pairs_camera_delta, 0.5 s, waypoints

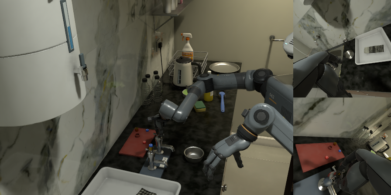R 67 181 1593, 6 89 46, -24 -44 87, 9, tips 17 29 123, 25 64 124, 6 45 63, -14 43 57. L 255 232 1021, 5 89 46, 98 -13 14, 96, tips 17 13 122, 29 -106 123, 6 -107 125, -18 -107 121. Base. Camera 1895, -5 -89 -46

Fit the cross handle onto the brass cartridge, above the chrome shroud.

R: position x=+1 y=+2 z=+0 rotation rx=+0.8 ry=+12.1 rz=+5.7 grip=-9 thumb thumb_x=+2 thumb_y=+8 thumb_z=-2 index index_x=-1 index_y=-9 index_z=-2 middle middle_x=+0 middle_y=-1 middle_z=+1 ring ring_x=+0 ring_y=+0 ring_z=+0 | L: position x=-1 y=-1 z=+0
